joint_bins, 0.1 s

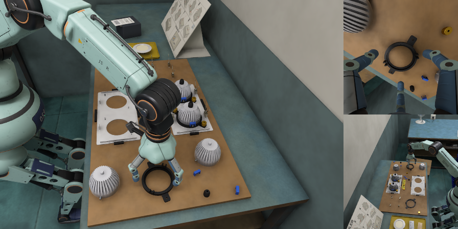R joints 43 46 63 8 63 -59, 445 -434 66, 0 0 -100, 98 21 0, 107, tips 0 -62 146, 53 31 147, -53 31 147. Torso joints 206. Base. Camera 377 -807 637, 19 70 -69, 98 -22 4

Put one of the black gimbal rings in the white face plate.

128 130 126 128 127 128 191 128 128 128 128 128 128 128 128 128 128 128 128 128
